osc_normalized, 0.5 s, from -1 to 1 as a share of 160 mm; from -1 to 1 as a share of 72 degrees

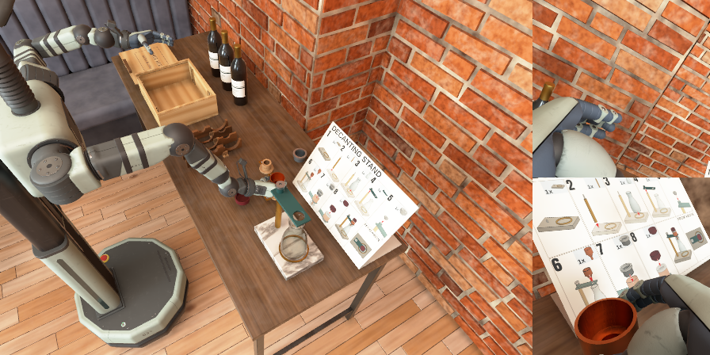R 679 -239 85, 74 43 -52, 51 -86 3, 50, tips 13 10 104, 20 72 106, 5 72 105, -8 34 51. L 485 271 421, 44 -88 -18, -90 -44 -2, 81, tips 13 10 103, 18 -89 104, 3 -89 105, -11 -90 102. Base. Camera 247 -919 1112, 31 54 -78, 87 -49 1

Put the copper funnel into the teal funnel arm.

[-0.006, -0.005, 0.303, 0.000, 0.000, 0.000, 0.13, 0.000, 0.000, 0.000, 0.000, 0.000, 0.000, 0.000, 0.000, 0.000, 0.000, 0.003, -0.017, 0.000, 0.000, 0.000, 0.000, 0.000, 0.000, -1.00, 0.000, 0.000, 0.000, 0.000, 0.000, 0.000, 0.000, 0.000, 0.000, 0.000, 0.000, 0.000, 0.000, 0.000, 0.000]
